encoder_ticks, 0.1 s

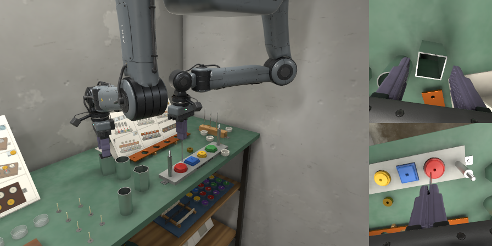R joints -13 15 -52 110 -15 -92 58, 179 -9 154, -2 -1 -100, -16 99 0, 2. L joints -10 1 -5 94 2 -84 -99, 367 220 102, 0 1 -100, 98 -21 0, 62. Torso joints 727. Base. Camera -459 534 521, 71 -61 -35, -66 -75 0
1901,2214,1461,3299,1882,1003,2711,2,1936,2059,1987,3114,2076,1095,920,62,727,0,0,2048

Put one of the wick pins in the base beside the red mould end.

1911,2207,1443,3288,1887,1005,2722,0,1935,2058,1988,3114,2076,1094,920,62,727,0,0,2048
